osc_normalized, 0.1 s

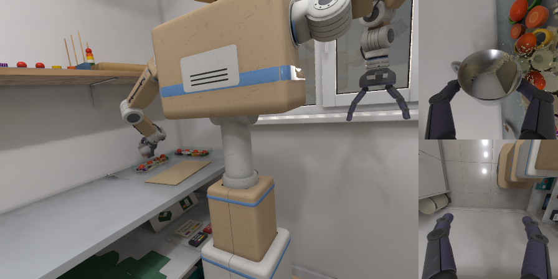R 247 -381 263, 0 0 -100, 0 100 0, 126, tips 0 -74 146, 0 74 147. L 225 787 111, 20 86 -47, -4 -47 -88, 81, tips 0 52 146, 0 -46 147. Base. Camera -646 -362 381, 79 58 -18, 57 -81 -12

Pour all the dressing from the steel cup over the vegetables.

[0.004, 0.001, -0.001, 0.000, 0.000, 0.000, -1.00, 0.000, 0.000, 0.000, 0.000, 0.000, 0.000, 0.068, 0.023, -0.002, 0.004, 0.011, -0.007, -0.05, 0.000, 0.000, 0.000, 0.000, 0.000, 0.000, 0.000, 0.000, 0.000]
